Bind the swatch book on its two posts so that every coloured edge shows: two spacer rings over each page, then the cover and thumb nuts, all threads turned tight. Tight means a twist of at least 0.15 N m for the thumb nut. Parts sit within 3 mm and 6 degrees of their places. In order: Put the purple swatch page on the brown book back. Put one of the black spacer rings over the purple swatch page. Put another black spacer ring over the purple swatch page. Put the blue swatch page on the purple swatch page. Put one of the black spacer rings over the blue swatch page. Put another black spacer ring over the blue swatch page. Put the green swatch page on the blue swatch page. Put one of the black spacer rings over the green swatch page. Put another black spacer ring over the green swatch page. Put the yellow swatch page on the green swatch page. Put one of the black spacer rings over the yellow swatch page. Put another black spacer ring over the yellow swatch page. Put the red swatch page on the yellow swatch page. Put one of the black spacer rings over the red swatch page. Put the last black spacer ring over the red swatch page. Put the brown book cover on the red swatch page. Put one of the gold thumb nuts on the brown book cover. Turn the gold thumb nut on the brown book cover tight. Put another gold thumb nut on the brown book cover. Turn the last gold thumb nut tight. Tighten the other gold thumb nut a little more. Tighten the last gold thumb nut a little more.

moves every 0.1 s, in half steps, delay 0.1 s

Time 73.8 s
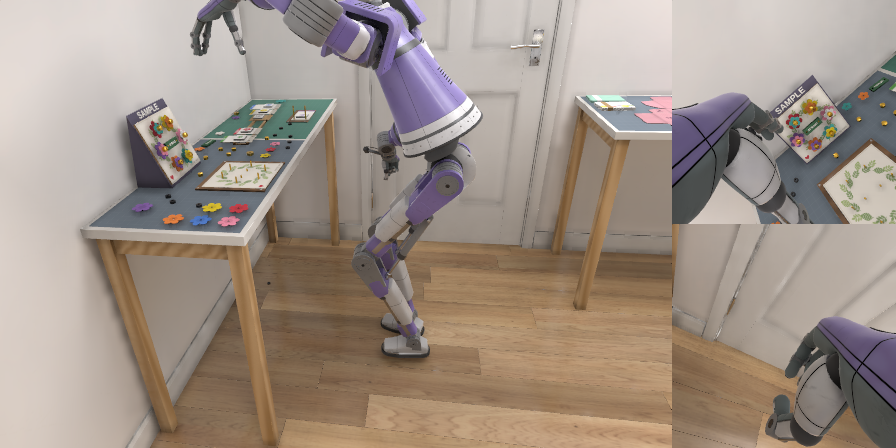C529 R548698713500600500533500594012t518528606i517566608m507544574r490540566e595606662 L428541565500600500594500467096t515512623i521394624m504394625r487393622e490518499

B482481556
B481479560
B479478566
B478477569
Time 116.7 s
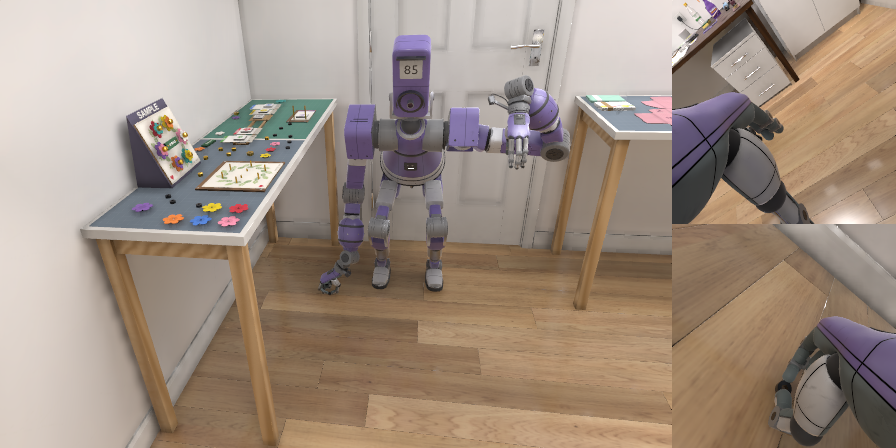C529 R478831687502600499401502511003t518533606i518559608m506545565r490542557e511713709 L636638601500600500518500598096t515512623i521394624m504394625r487393622e689644642

B502512500
hold
hold
hold
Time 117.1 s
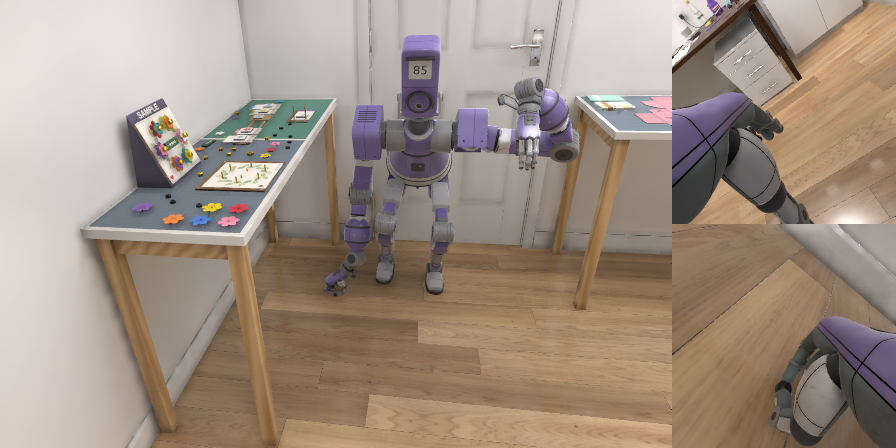C529 R484831685502600499401502511003t518533606i518559608m506545565r490542557e517713707 L641638598500600500518500598096t515512623i521394624m504394625r487393622e694644640

hold
hold
hold
R500496500 L500496500
R500490500e506492505 L500490500e502488504
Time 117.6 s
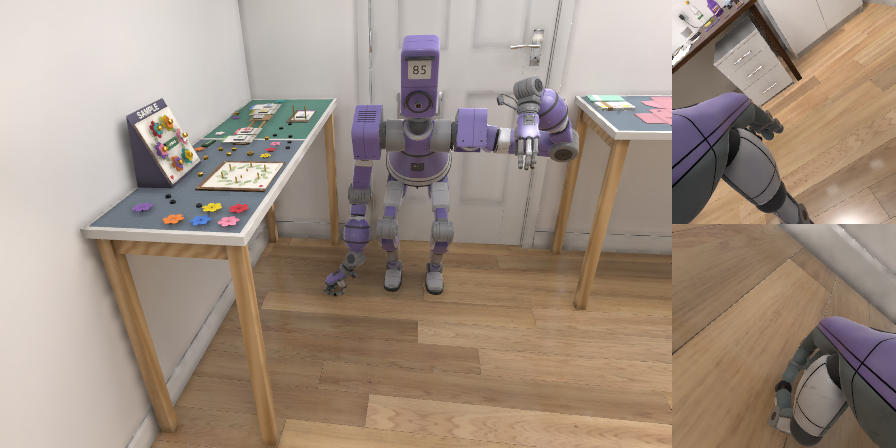C529 R484831685502600499401502511003t518533606i518559608m506545565r490542557e517713707 L641638599500600500518500598096t515512623i521394624m504394625r487393622e694644640

R500484500e508486505 L500484500e501480506
R500478498e510480505 L500476502e503472508
R500470498e509474509 L500470502e503464512
R500462500e509466511 L500460502e505456515
